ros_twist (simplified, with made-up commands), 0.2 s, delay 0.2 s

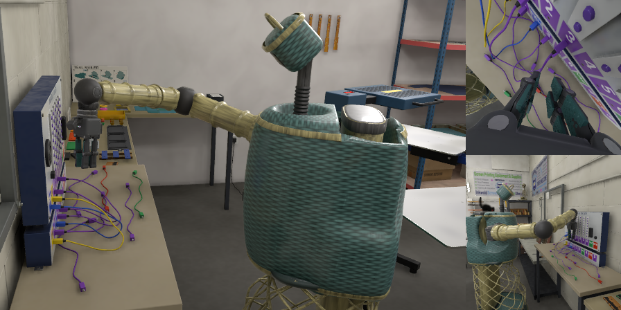R 733 -7 193, -1 17 -99, 86 -51 -9, 24. Base. Camera 46 1353 694, 14 -95 -30, -99 -16 5

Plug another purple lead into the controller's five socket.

twist: {linear: {x: 0.038, y: -0.052, z: -0.002}, angular: {x: -0.12, y: -0.31, z: 1.23}}
gripper: {position: 0.024}
cmd_vel: {linear: {x: 0.000, y: 0.000}, angular: {z: 0.00}}
